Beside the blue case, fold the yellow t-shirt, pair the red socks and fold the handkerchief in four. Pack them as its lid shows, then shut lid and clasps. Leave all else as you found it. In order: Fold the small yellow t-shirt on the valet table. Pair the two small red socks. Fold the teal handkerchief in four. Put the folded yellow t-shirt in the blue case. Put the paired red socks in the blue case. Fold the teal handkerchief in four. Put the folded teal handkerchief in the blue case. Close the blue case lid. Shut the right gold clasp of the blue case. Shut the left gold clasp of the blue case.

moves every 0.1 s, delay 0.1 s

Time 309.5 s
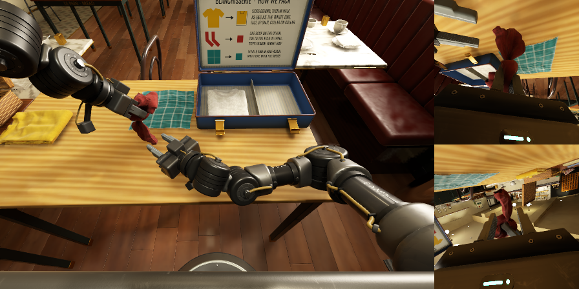C552 R455607341424517563436500423043e571605318 L445594358530585543418500557011e370522304 E500552

hold
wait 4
R501500501504499497500
R502500502508498494500
R502500502510498492500e502490507
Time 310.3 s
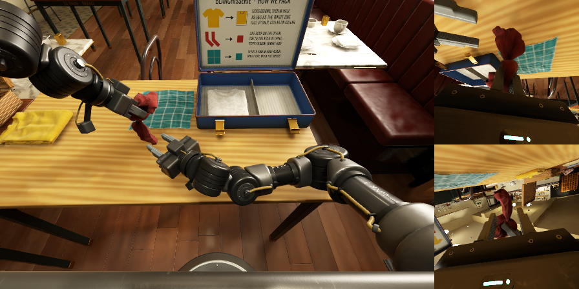C552 R455607342424517563437502422043e572605318 L445594358530585543418500557011e370522304 E500552

R502500502510498492500
R502499502510498492500
R502500502510498492503
R501500502510498492500
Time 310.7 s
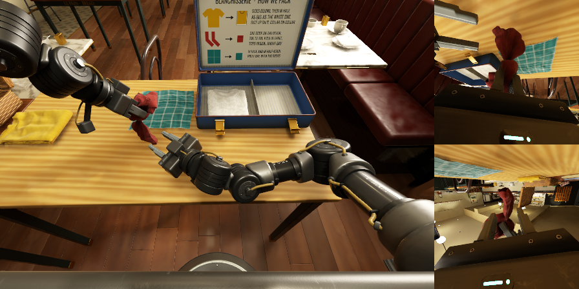C552 R456607343424517563441521422043e572601320 L445594358530585543418500557011e370522304 E500552

R501500501510498492500
R500500500510498492500
R500500499510498492500
R500500500510498492500
